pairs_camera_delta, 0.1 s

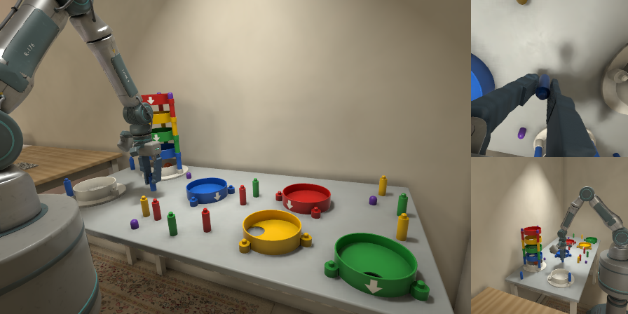R -318 87 971, 7 96 28, -91 -6 42, 20. Base. Camera 397, -6 -96 -28

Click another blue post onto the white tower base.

position x=-49 y=-16 z=+0 rotation rx=-0.1 ry=-2.5 rz=-0.5 grip=-20 | base forward=+0 left=+0 turn_left=+0.0
